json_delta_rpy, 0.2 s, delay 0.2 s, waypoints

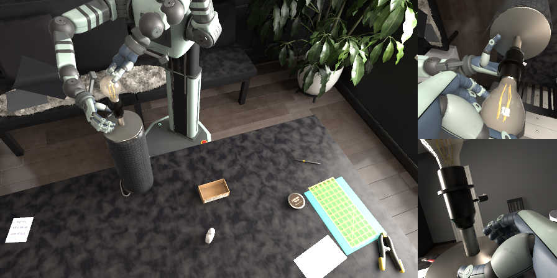R 600 115 432, -25 91 -34, 90 35 28, 56, tips 16 6 105, 18 74 106, 3 75 105, -9 77 102. L 587 135 599, 97 -5 -26, 23 63 74, 41, tips 13 0 105, 12 -70 105, 5 -37 62, -8 -34 55. Camera 1054 625 1200, -56 -20 -81, -42 90 7

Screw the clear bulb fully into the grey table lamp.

{"right": {"position": {"x": 1.5, "y": 2.4, "z": -4.1}, "rotation": {"roll": -0.2, "pitch": 0.4, "yaw": 0.0}, "grip": 0.70, "thumb": {"thumb_x": -3.5, "thumb_y": -1.3, "thumb_z": -0.3}, "index": {"index_x": 0.0, "index_y": 0.2, "index_z": 0.0}, "middle": {"middle_x": 0.0, "middle_y": -0.6, "middle_z": 0.0}, "ring": {"ring_x": -1.0, "ring_y": -0.9, "ring_z": 0.1}}, "left": {"position": {"x": 2.6, "y": 9.3, "z": -1.6}, "rotation": {"roll": -0.2, "pitch": 0.1, "yaw": -33.8}, "grip": 0.32, "thumb": {"thumb_x": 0.0, "thumb_y": -6.0, "thumb_z": 0.0}, "index": {"index_x": 1.0, "index_y": 6.0, "index_z": 0.0}, "middle": {"middle_x": 0.0, "middle_y": 0.0, "middle_z": -4.3}, "ring": {"ring_x": 0.0, "ring_y": 0.0, "ring_z": -3.0}}}
